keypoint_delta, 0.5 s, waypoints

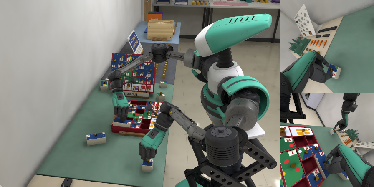R -91 755 1171, -8 99 -6, 40 -2 -91, 0, tips 15 36 125, 16 59 126, 7 44 68, -10 41 61, -22 40 55. L 31 762 885, 0 100 0, 74 0 67, 10, tips 15 -29 125, 15 -64 126, 6 -43 74, -9 -40 66, -21 -39 59. Base. Camera 826, 0 46 89, 100 0 0

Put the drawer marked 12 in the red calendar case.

R492513492514500507510501516t501507498i501494498m500500500r500500500l500500500 L500510500503500503496500497t500500500i500500500m500500500r500500500l500500500 B500500500
